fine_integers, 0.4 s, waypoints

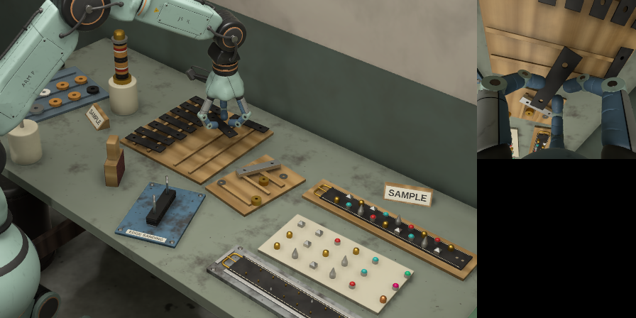R 502 -226 81, 0 0 -100, 95 -30 0, 25, tips 0 -26 133, 15 11 131, -15 11 131. Base. Camera -756 -1236 1133, 65 49 -58, 62 -78 2
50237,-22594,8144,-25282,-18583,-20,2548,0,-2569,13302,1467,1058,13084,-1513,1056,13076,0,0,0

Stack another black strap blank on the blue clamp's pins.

37133,-25308,9673,-28748,-12483,51,1049,0,-2159,13079,1305,772,12934,-1359,775,12933,-1,8,1
